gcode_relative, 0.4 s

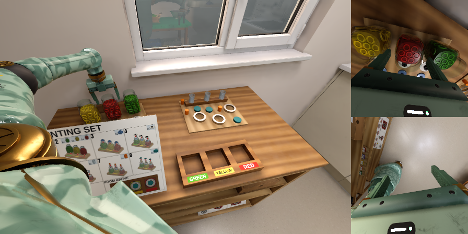R 357 -444 170, 0 0 -100, 0 -100 0, 110. L 382 675 129, 1 -1 -100, 86 -51 1, 94. Base. Head 36 45. Camera 124 48 577, 57 42 -71, 59 -81 0

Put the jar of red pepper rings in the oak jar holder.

T2 G91 G1 X-0.6 Y0.0 Z-36.5
